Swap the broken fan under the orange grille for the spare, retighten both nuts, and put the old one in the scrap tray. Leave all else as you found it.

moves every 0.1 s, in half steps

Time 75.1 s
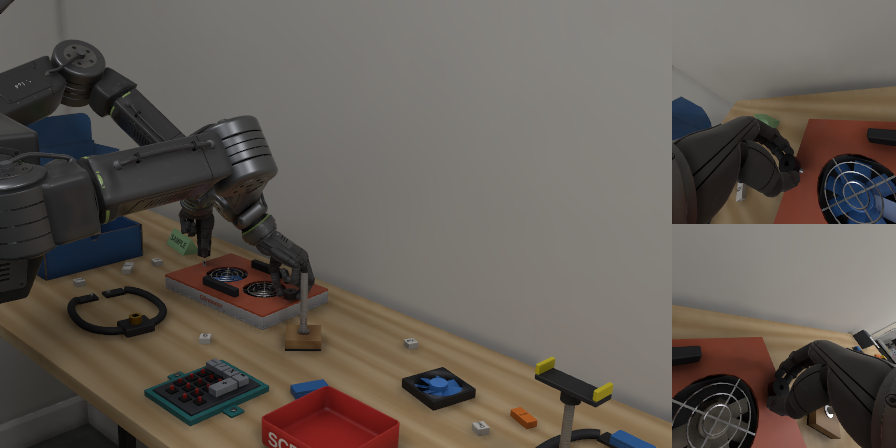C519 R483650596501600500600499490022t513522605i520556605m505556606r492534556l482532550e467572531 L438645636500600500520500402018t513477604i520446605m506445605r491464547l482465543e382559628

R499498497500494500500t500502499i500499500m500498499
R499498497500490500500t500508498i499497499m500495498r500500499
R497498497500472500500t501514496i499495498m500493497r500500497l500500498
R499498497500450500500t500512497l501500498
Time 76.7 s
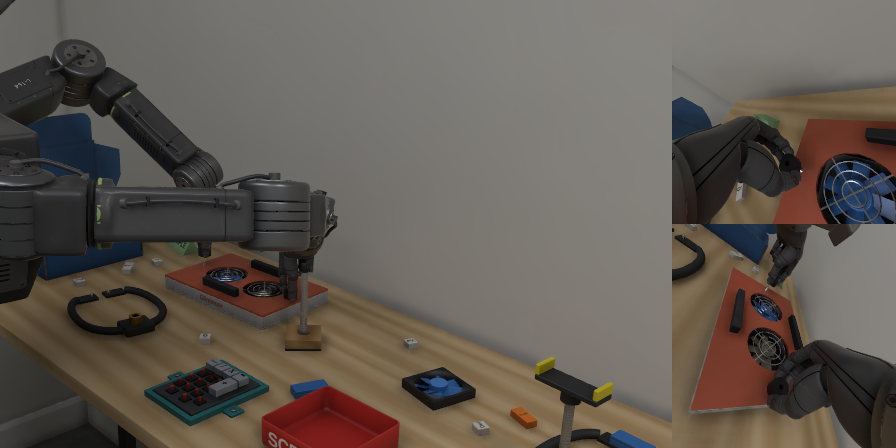C519 R483650596501600498474502597019t514523605i520554605m504554605r492535548l482534543e481585504 L438645635500600500520500402018t514477604i520446605m506445605r491464547l482465543e382559628

R497498497504432501500
hold
hold
Rt499516495
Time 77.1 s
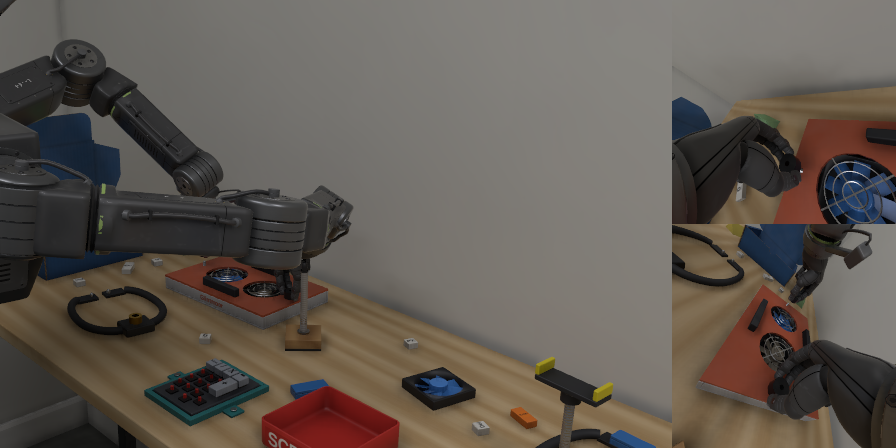C519 R483650596500600500447500585019t514523604i520554605m504554605r492536547l482535543e480591507 L438645636500600500520500402018t514477604i520446605m506445605r491464547l482465543e382559628

Lt500486496m499506498
Rt499508498i500496499m500496499
R500496500500502500500t501500500i500501500m500499500
R500496500500506500500t501499500m500501500
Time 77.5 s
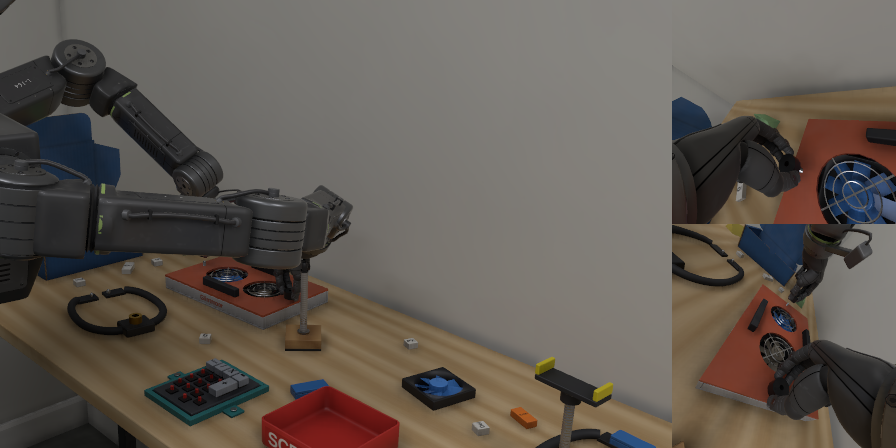C519 R483650596500600500447500585020t513523605i520555605m504555606r492536547l482535543e480591507 L438645636500600500520500402018t513477604i520446605m504445605r491464547l482465543e382559628

R500498500500508500500t501499500i500502500m500502500
R498498499498520499500t500499500i500502500m500502500
R499498497498540499500t500498500i500503500m500503500
R499498497499564497500t499496500i500504500m500504500r500500501l500500501
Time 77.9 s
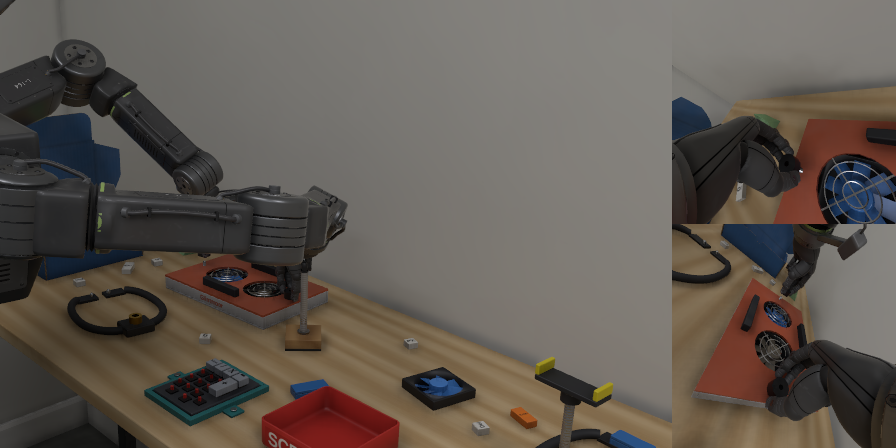C519 R483650596500600499461501592026t514520605i520558605m504558606r492536547l482535543e480589506 L438645636500600500520500402018t513477604i520446605m504445605r491464547l482465543e382559628

R498498499501582498500t499497500r500498505l501498503e511442481
R497498497503592499500m501502500l500498504
R496498499502598501500t499500500r500499503
R494498498501604503500r500500502
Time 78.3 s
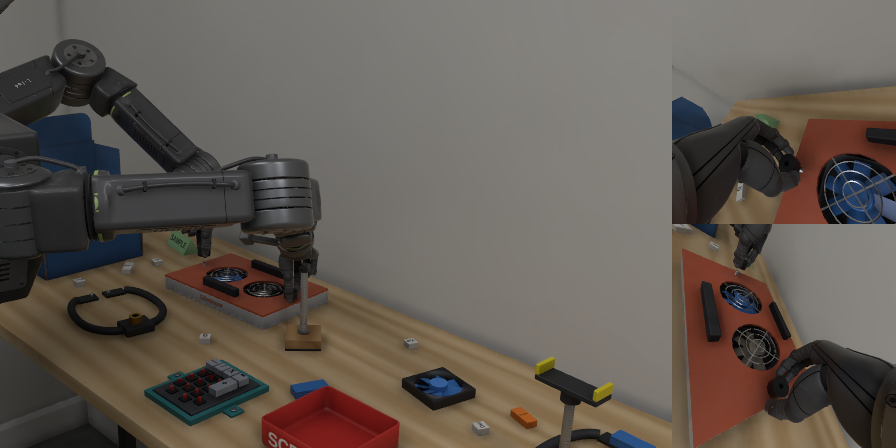C519 R483650596501600499514501599031t513518605i520561605m505561606r492534552l482533547e482578504 L438645635500600500520500402018t513477604i520446605m504445605r491464547l482465543e382559628

R497498501502610501500r500500502l500500501
R499498502503622499500l501500501
R502496501503630497500r500500502l501500501
R500496500503636499500l500500501e466522579
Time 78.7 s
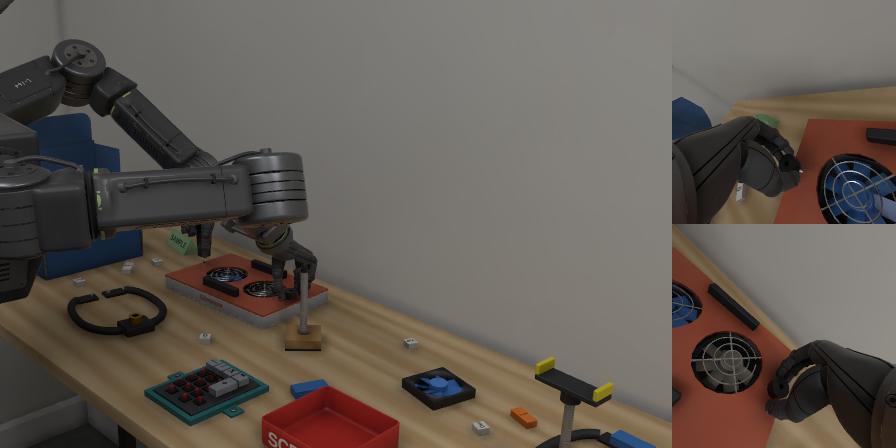C519 R483650596500600499568501574031t513518605i520561605m505561606r492534554l482533548e480578509 L438645635500600500520500402018t513477604i520446605m504445605r491464547l482465543e382559628

R498496499501636498500l500500502e453502596
R496500499498636499500e434478614 Le503500499
R496498499499620497500e427468609
R496496499499580497500
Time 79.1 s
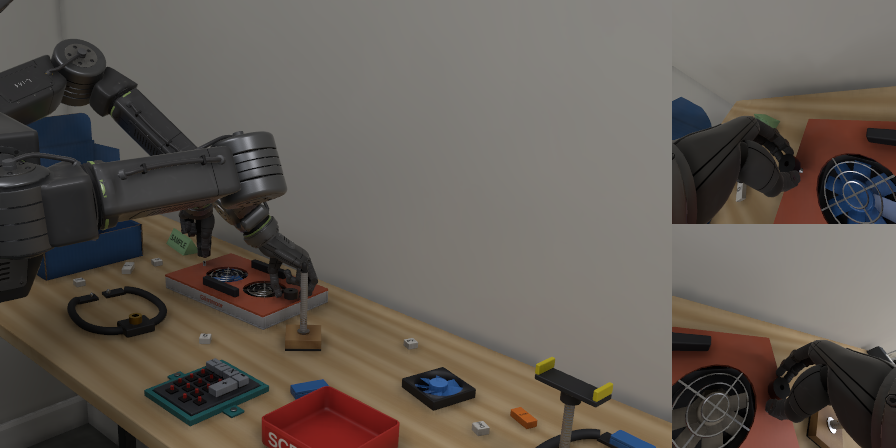C519 R483650597500600500600500499031t513518605i520561605m505561606r492534555l482533550e471576526 L438645636500600500520500402018t513477604i520446605m504445605r491464547l482465543e382559628

hold
Lt500486496m501506498
hold
hold
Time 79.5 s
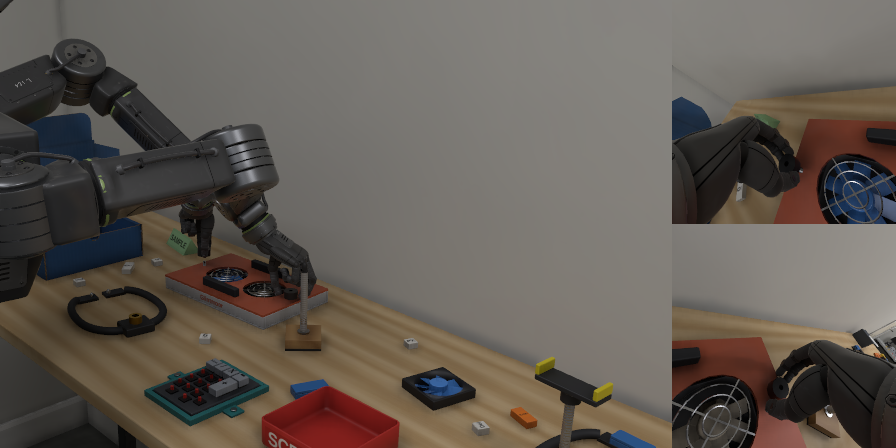C519 R483650597500600500599500489031t513518605i520561605m505561606r492534555l482533550e468574530 L438645636500600500520500402018t512477604i520446605m505445605r491464547l482465543e382559628

hold
Rt500503500i500498500m500497500e494492504
R500498496500498500500t500506500i500495500m500494500
R500498496500496500500t500506500i500495500e493484506
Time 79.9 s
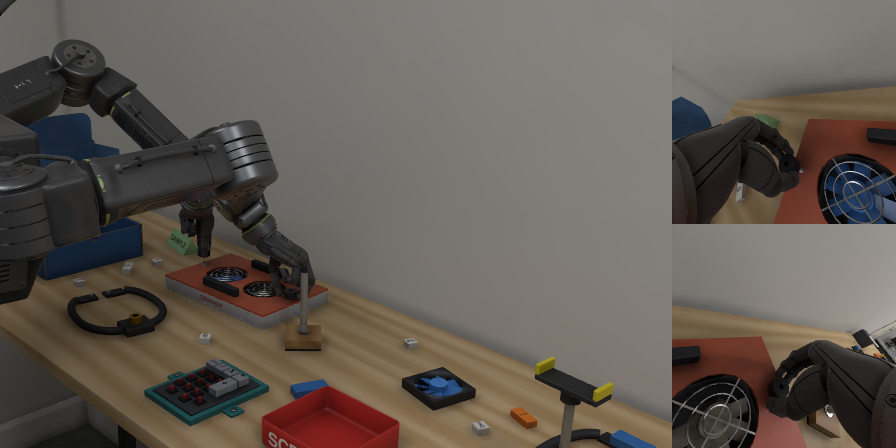C519 R483650596500600500599500489024t513521605i520558605m505557606r492534555l482533550e467573530 L438645636500600500520500402018t512477604i520446605m505445605r491464547l482465543e382559628

R499498497500494500500t500506500i500495500m500494499e496490505
R499498497500494500500t500500499i500494500m500498499e497490501
R499498497500490500500t500506498i499497499m500496498
R499498497500484500500t501512496i499495498m500494497r500500498l500500498
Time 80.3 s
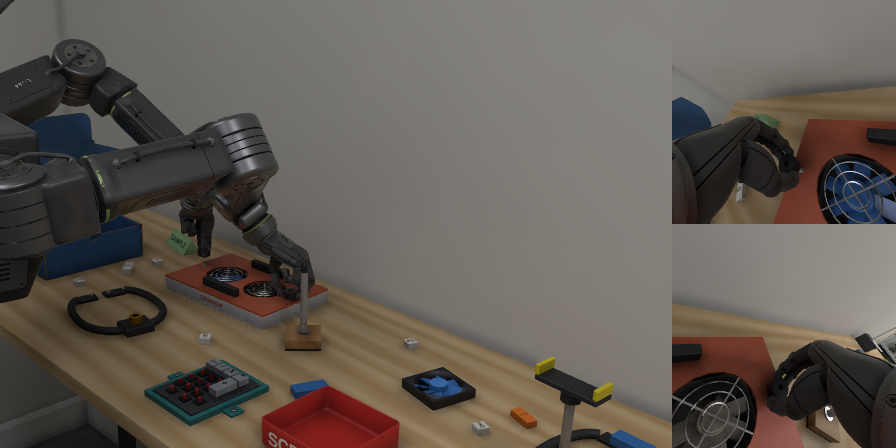C519 R483650596500600500600500494021t513522604i520556606m505555605r492534555l482533550e467571530 L438645636500600500520500402018t512477604i520446605m505445605r491464547l482465543e382559628

R497498497500478500500t501515496i498494498m500493497l501500498
R499494497500470500500t501512497i499495498m500494498r500500497
R499492497500458500500l501500498
R499492497499428502500t500510497r500500498e540502445 Lt502487496
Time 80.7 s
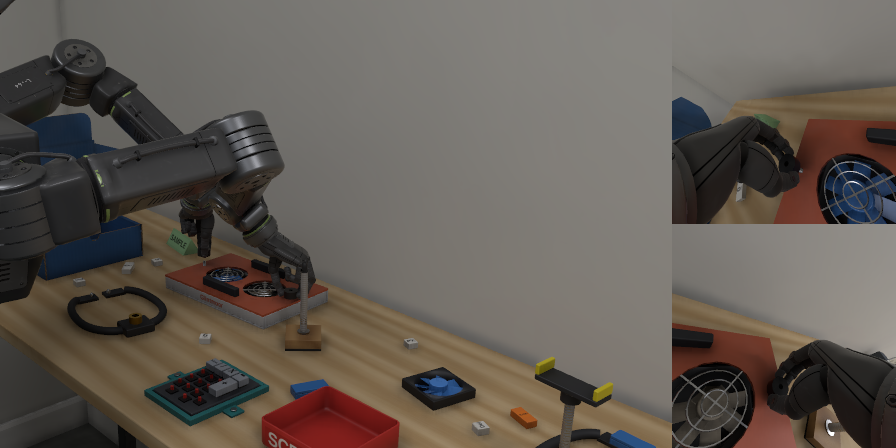C519 R483650596500600499599500514020t514523604i520556605m505555605r492534552l483533547e469570527 L438645636500600500520500402018t512477604i520446605m505445605r491464547l482465543e382559628

R499494497501398503500t499512497i499493499r500500498l500500498e556512414
R499494497502376501500t499513496i499493498m500493497r500500498l500500498
R499496497502370501500t499515496i499492498m500492497r500500498
R499494497502372501500r500500498l500500498e531496435
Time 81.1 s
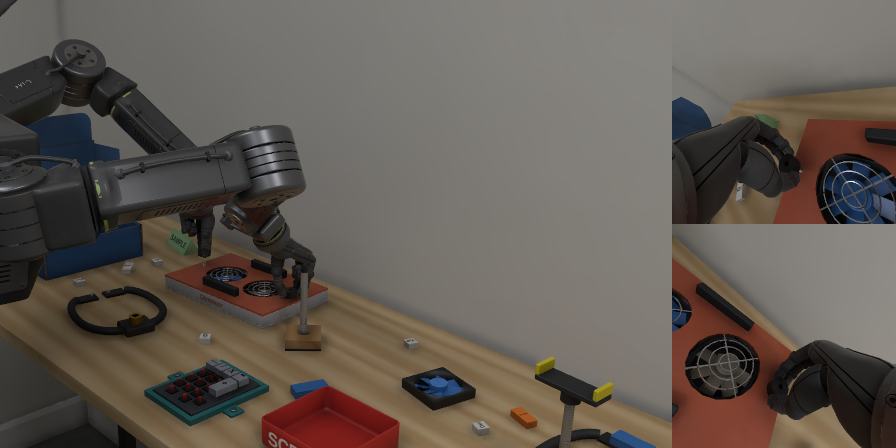C519 R483649596500600499567501574019t513524604i520556605m505555605r492534550l483533545e478571513 L438645636500600500520500402018t512477604i520446605m505445605r491464547l482465543e382559628

R497496497502378501500l500501498
R499494497502388501500r499501498
R500494500502398501500e512536473
R501492503503404499500e513588471 Le503502499
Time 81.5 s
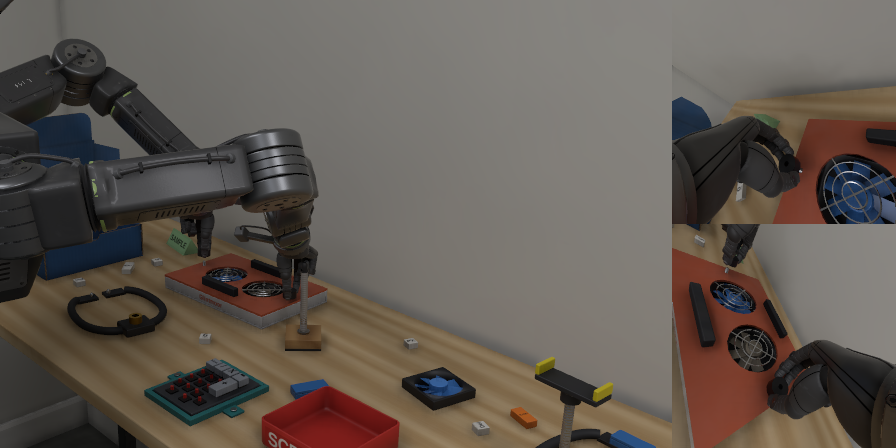C519 R483649596501600498515502599019t513524604i520556605m505555605r492534548l482534543e480571507 L438645636500600500520500402018t512477604i520446605m505445605r491464547l482465543e382559628

R501494503502396501500e505628481
R501496498503386503500
R498500495503406503500
R495500496505442504500 Lt503486496m500507497
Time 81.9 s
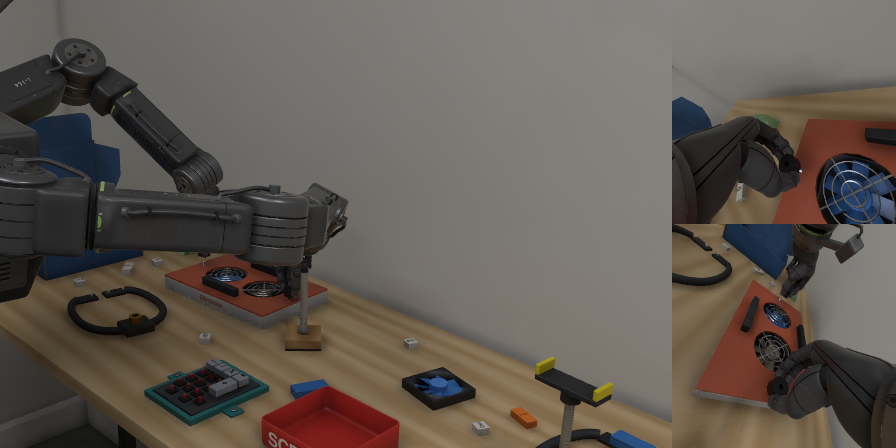C519 R483649596500600499452501588019t513524604i520555605m506555605r491534548l482534543e480589506 L438645636500600500520500402018t512477604i520446605m505445605r491464547l482465543e382559628

hold
hold
hold
R498490499
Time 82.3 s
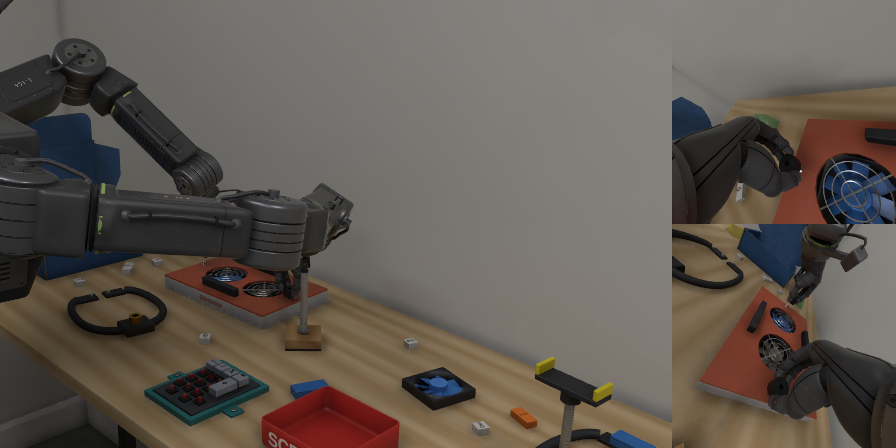C519 R483649596499600500447499585019t512524604i520555605m506555605r491534548l482534543e480591507 L438645636500600500520500402018t514477604i520446605m506445605r491464547l482465543e382559628

R500482500499502497500
R499476497
R499478497
R499486497500500500500
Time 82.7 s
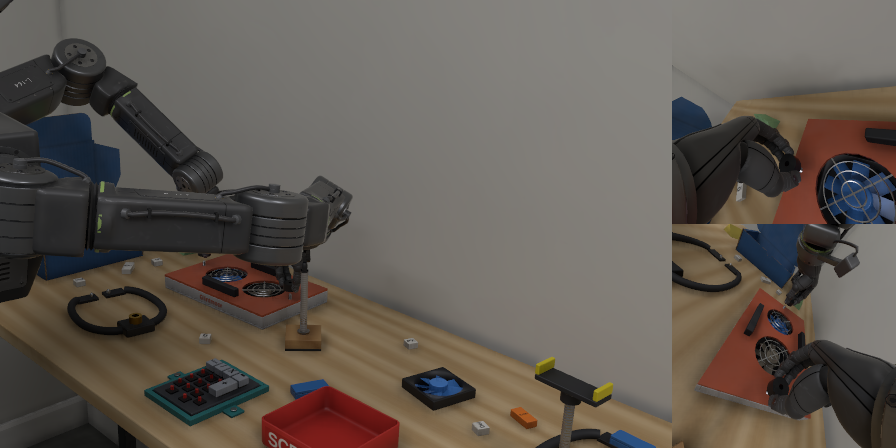C519 R483646596500600500448500585019t512524604i520555605m506555605r491534548l482534543e480589507 L438645636500600500520500402018t514477604i520446605m506445605r491464547l482465543e382559628

hold
hold
Lt500486496
Rt502515495r500501499l500501500
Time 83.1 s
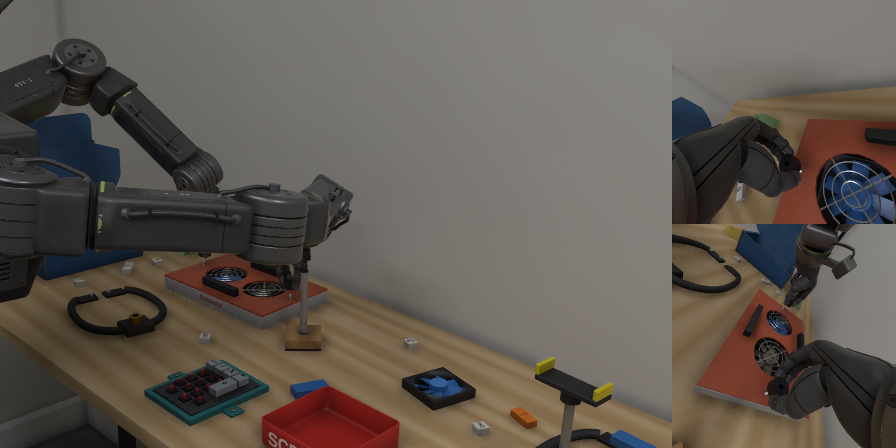C519 R483645596500600500448500585019t512524604i520555605m506555605r491534548l482534543e480589507 L438645636500600500520500402018t514477604i520446605m506445605r491464547l482465543e382559628

hold
R498494499500508500500 L498496499500504500500
R496492499500514500500 L498494499500508500500
R496490499500518500500 L498492499500510500500e499490497
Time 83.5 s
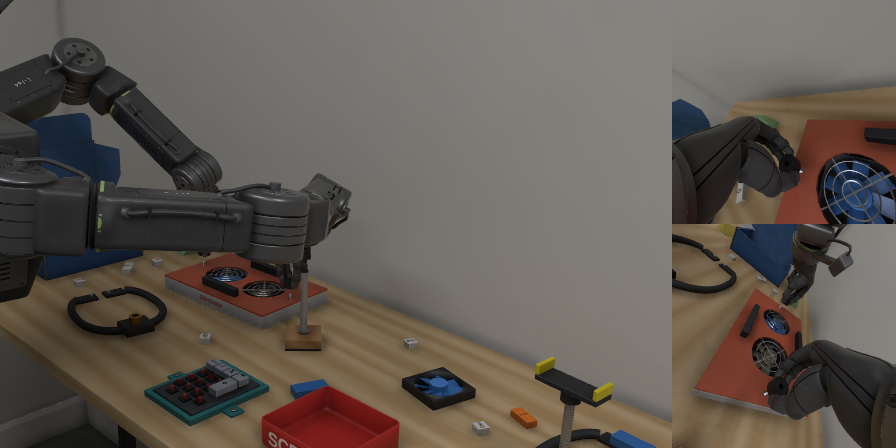C519 R483644596500600500452500588019t513524604i520555605m506555605r491535547l482535543e480588506 L438645636500600500518500402018t513477604i520446605m506445605r491464547l482465543e382559628

R497492497500516500500 L498492499500510500500
R497494497500512500500 L498494499500510500500
R497496497500510500500 L497494501500510500500
R494496498501510498500 L497496503500510500500
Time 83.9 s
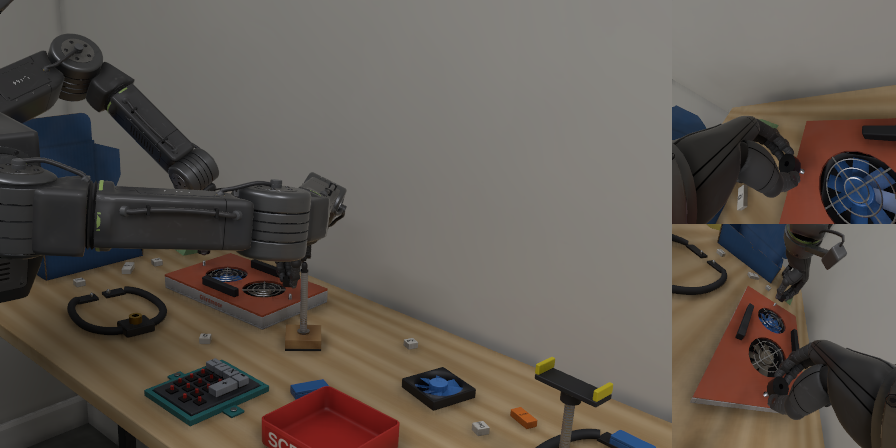C519 R483644596500600500458500591019t513524604i520555605m506555605r491535547l482535543e481587504 L438644636500600500513500401018t513477604i520446605m506445605r491464547l482465543e381557628

R493496495501510498500 L497498503500510500500
R489496494500510500500 L496498505500508500500
R488498493500510500500 L495498507500508500500
R484500492500510500500 L495500509500508500500
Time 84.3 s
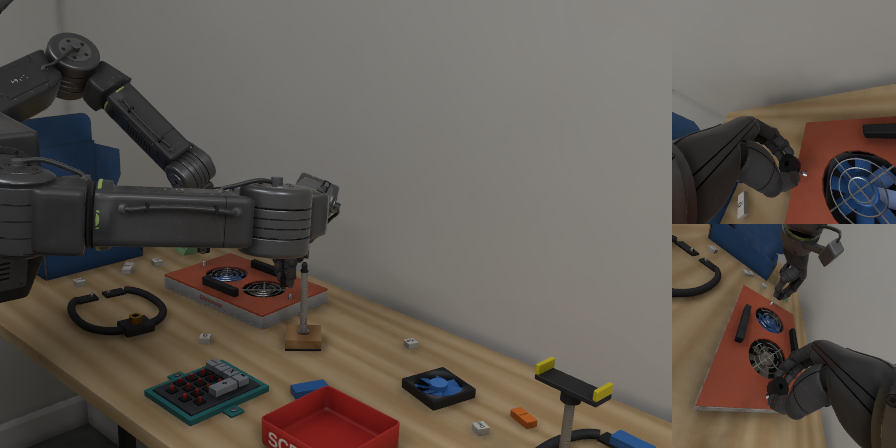C519 R482643596500600500464500593019t513524604i520555605m506555605r491535547l482535543e482586503 L438644637500600500507500400018t513477604i520446605m506445605r491464547l482465543e379556629

R480502490500512500500 L494502511500508500500
R469504486500516500500e505482487 L495502513500510500500
R453506482500520500500e506472485 L494504517502512501500
R431512472500528500500 L489508528502516501500
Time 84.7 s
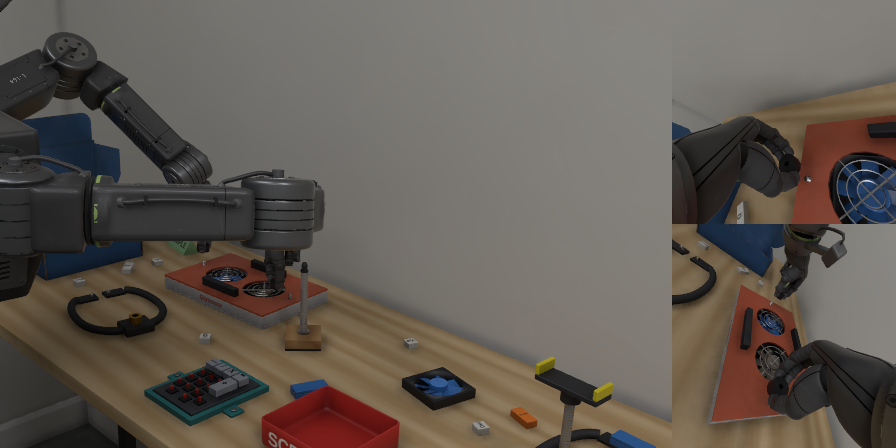C519 R476645593501600500474501597019t513524604i520555605m506555605r491535547l482535543e483583500 L437645640499600500500500400018t513477604i520446605m506445605r491464547l482465543e377556630

R409516464500536500500 L485514539500522500500e464520521
R395520456500542500500 L482516553500528500500e445536533
R391520455499546502500 L479520561501534498500e432552539
R400520460501542503500 L480524559501532498500e434554535
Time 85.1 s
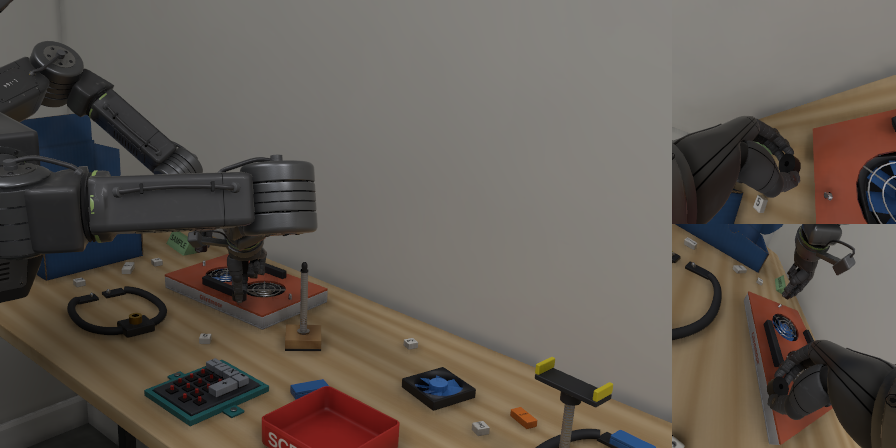C519 R459648586501600499498501600019t513524604i520555605m506555605r491535547l482535543e484577497 L434648649499600500484500401018t513477604i520446605m506445605r491464547l482465543e369561634

R416520467502536501500 L483530551501528498500e445552526
R440530478502526501500 L489536536500520500500e463552518
R461538483502518501500 L493540523500514500500e476550512
R480544490 L496540509e491548507
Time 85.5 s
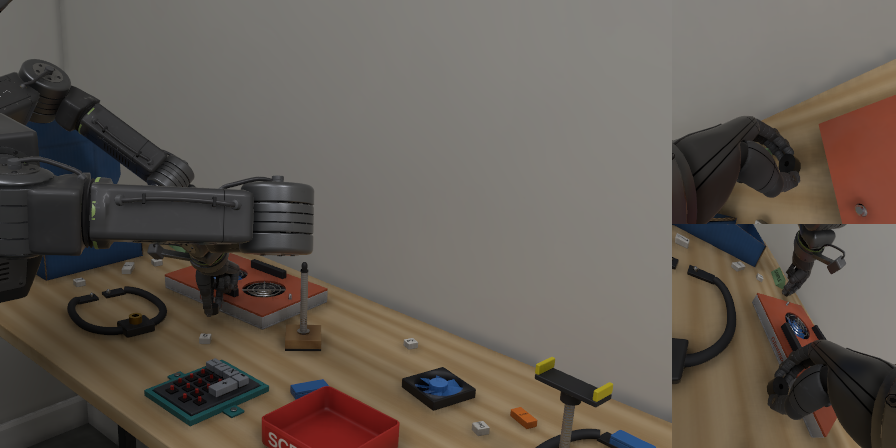C519 R449654583500600500513500599019t513524604i520555605m506555605r491535547l482535543e483584498 L433654655499600500472499404018t513477604i520446605m506445605r491464547l482465543e361570638

R489540494 L497534503e499540504
R497526497 L499522497e499526502
hold
L499502497501500498500
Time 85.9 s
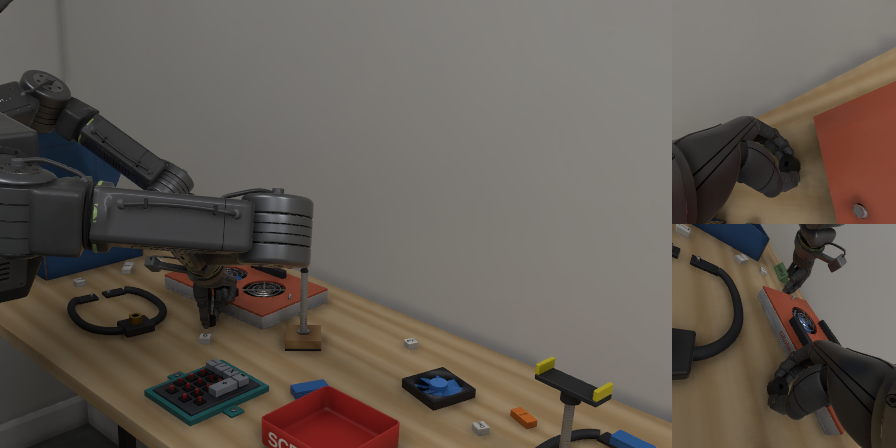C519 R448658582500600500514500599019t513524604i520555605m506555605r491535547l482535543e483588498 L432658655499600500472500404018t513477604i520447605m506445605r491464547l482465543e361575639

hold
Lt502486496m499506498
hold
hold
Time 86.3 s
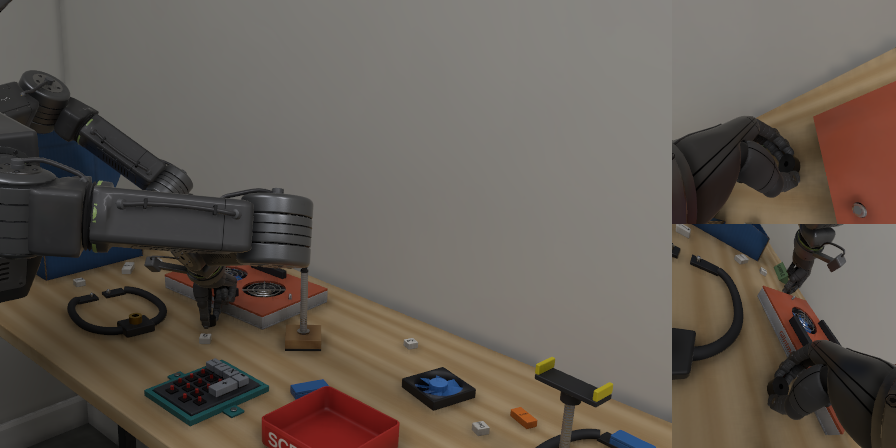C519 R448658582500600500514500599019t513524604i520555605m506555605r491535547l482535543e483588498 L432658655500600500471500404018t513477604i520447605m505445605r491464547l482465543e360575639

R501500498500502500500
hold
hold
hold
Rt500507498i499496499m500496499 Lt501493499i499504499m500503499
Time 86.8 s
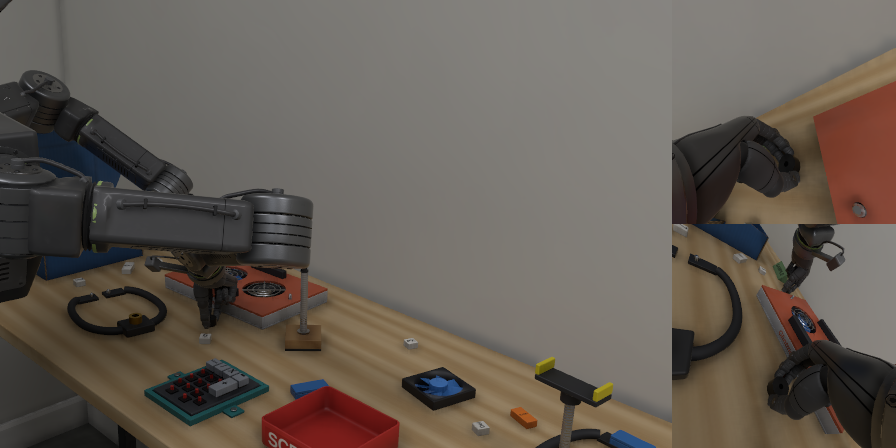C519 R449658582500600500514500599019t513524604i520555605m506555605r491535547l482535543e483588498 L432658655500600500471500404018t513477604i520447605m504445605r491464547l482465543e360575639

R500500500500502500500t499500500i500499500m500499500 L499500497500502500500t500499500i500501500m500501500e497512501
Rt500499500i500501500m500501500 Lt500501500i500499500m500499500e497514501
R498498499500500500500t500499500i500502500m500502500 L498496499500500500500t500501500i500498500m500498500
R498478499t500499500i500503500m500503500 L499474497t500502500i500497500m500497500
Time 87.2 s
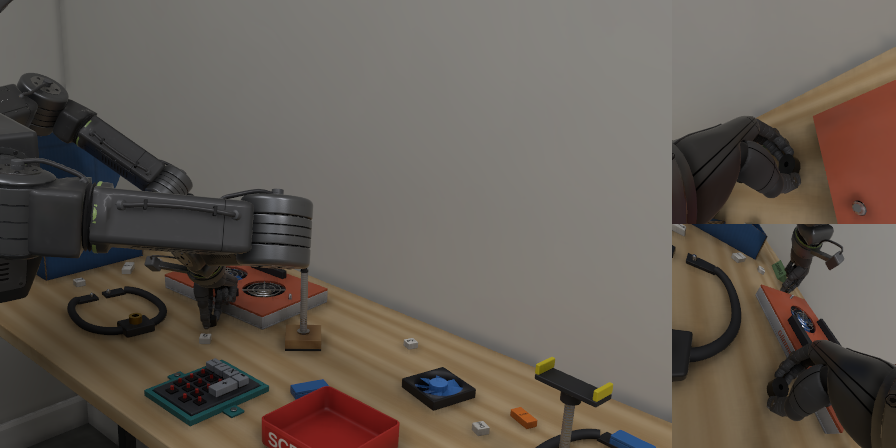C519 R449658582500600500515500599023t513521604i520557605m505556605r491535547l482535543e483589498 L432658655500600500471500404022t512479604i520445605m504444605r491464547l482465543e359576639

R501454503t500498500i500503500m500503500 L502450494t500502500i500497500m500497500
R511436515501506503500t500492500i500508500m500508500r500500502l500500501 L507434477503504499500t500508500i500491500m500492500r500502502l500500502
R523436530504512506500t500493500i500506500r500499503l501498503 L514436456505508498500t500506500r500501503l500501503
R539452551507522509500r500499506l500498504 L524452426508516496500m501495500r500502506l501502505e519478494
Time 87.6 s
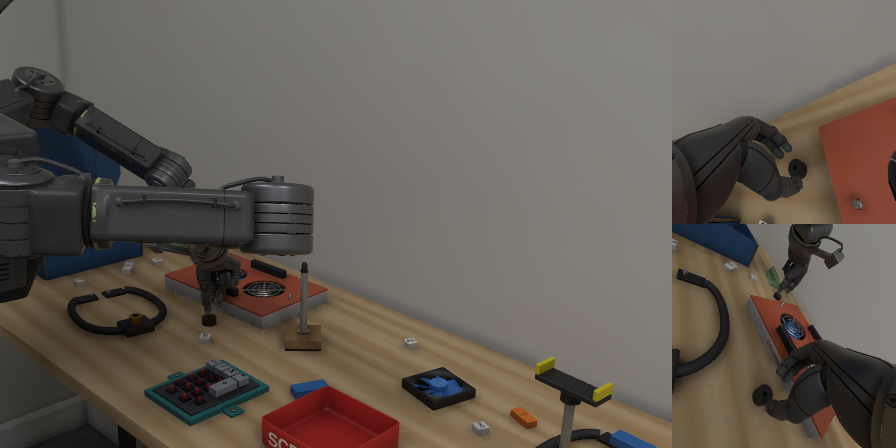C519 R450649585499600501518500598035t513516604i520564605m506563605r492535549l482534544e483584499 L433649652500600501469501405035t512485604i520437606m504437605r491465549l481466545e358573639

R551470568510528512500r500499505l500499502 L532472403510522495500e533480491
R562484585514536514500l500500501 L539484384510526495500r500500503l500500502e550484487
R567488594515540516500r500500502l500500501 L543490373511528493500r500500502l500500501e562492483
R570488597517542517500r500500502 L545488367511530493500l500500501e570498479
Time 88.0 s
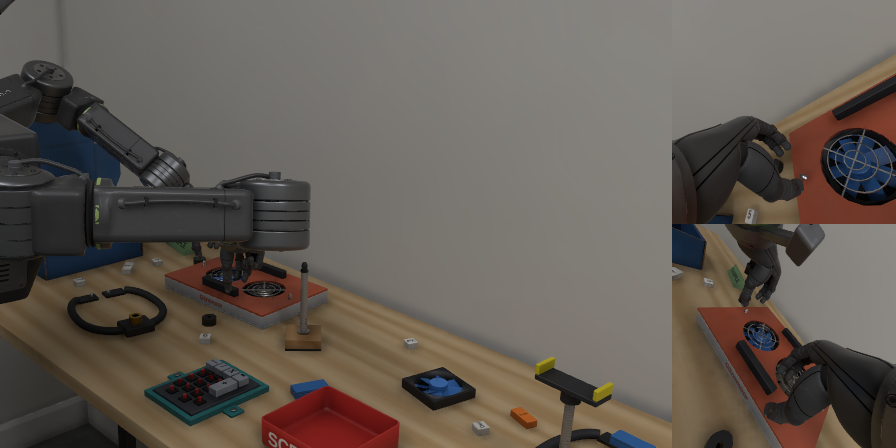C519 R460645599492599508536496593038t513514604i520564605m506565605r492534554l482533547e481585504 L440645635504600507457508410038t512486604i520435606m505435605r491466554l482467548e365570637

R570488597517540517500l500500501 L543490367511530493500e582488469
R569490594516540515500l501500501 L542490371511530493500r500500501l500500501e593470456
R499500497498500499500l501500501 L498498499502498501500
Rl500500501 L497498503504498500500l501500501
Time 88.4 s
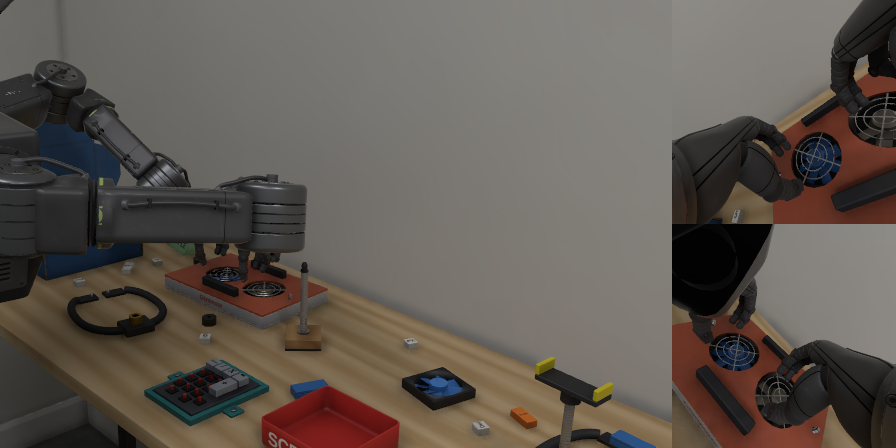C519 R465644606488598514545493589039t513514604i520565605m506565605r492534555l482533548e480586508 L443644625506599509450511414038t512486604i520435606m505435605r491466555l482467549e370569636

Rl500500502
hold
L498498499500500500500
Rt500501500i500499500m500498500 Lt500499500i500502500m500501500
